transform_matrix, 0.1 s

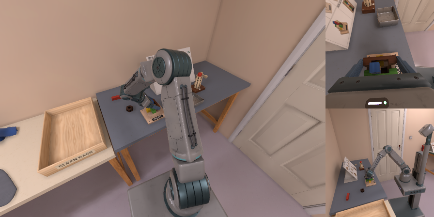R 566 -60 85, 10 -70 -71, -99 -14 0, 95. Base. Camera -1 119 635, 65 -27 -71, -39 -92 0
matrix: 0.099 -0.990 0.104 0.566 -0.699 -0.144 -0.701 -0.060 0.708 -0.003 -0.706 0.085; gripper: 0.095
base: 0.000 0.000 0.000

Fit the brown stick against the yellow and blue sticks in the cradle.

matrix: 0.100 -0.990 0.104 0.566 -0.699 -0.144 -0.700 -0.060 0.708 -0.002 -0.706 0.082; gripper: 0.085
